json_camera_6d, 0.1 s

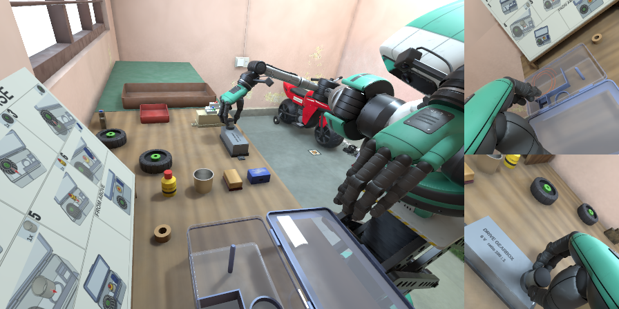R -6 -128 927, -10 86 50, -83 21 -52, 19, tips 16 30 124, 23 64 125, 7 64 125, -10 43 56, -22 42 51. L 209 55 354, -7 85 52, 92 -15 37, 96, tips 15 12 123, 21 -106 124, 4 -106 125, -13 -107 122, -28 -104 102. Base. Camera 452, 8 -85 -52
{"right": {"position": [-0.006, -0.128, 0.927], "rotation": [0.549, 0.468, -0.692, -0.830, 0.210, -0.517], "gripper": 0.019, "thumb": [0.016, 0.030, 0.124], "index": [0.023, 0.064, 0.125], "middle": [0.007, 0.064, 0.125], "ring": [-0.010, 0.043, 0.056], "little": [-0.022, 0.042, 0.051]}, "left": {"position": [0.209, 0.055, 0.354], "rotation": [-0.388, -0.502, 0.773, 0.919, -0.147, 0.366], "gripper": 0.096, "thumb": [0.015, 0.012, 0.123], "index": [0.021, -0.106, 0.124], "middle": [0.004, -0.106, 0.125], "ring": [-0.013, -0.107, 0.122], "little": [-0.028, -0.104, 0.102]}, "base": [0.000, 0.000, 0.000]}

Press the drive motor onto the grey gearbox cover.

{"right": {"position": [-0.006, -0.128, 0.927], "rotation": [0.549, 0.469, -0.692, -0.830, 0.208, -0.517], "gripper": 0.007, "thumb": [0.016, 0.028, 0.124], "index": [0.023, 0.065, 0.125], "middle": [0.006, 0.065, 0.125], "ring": [-0.010, 0.043, 0.056], "little": [-0.022, 0.042, 0.051]}, "left": {"position": [0.209, 0.055, 0.354], "rotation": [-0.388, -0.502, 0.772, 0.919, -0.147, 0.366], "gripper": 0.096, "thumb": [0.015, 0.012, 0.123], "index": [0.021, -0.106, 0.124], "middle": [0.004, -0.106, 0.125], "ring": [-0.013, -0.107, 0.122], "little": [-0.028, -0.104, 0.102]}, "base": [0.000, 0.000, 0.000]}
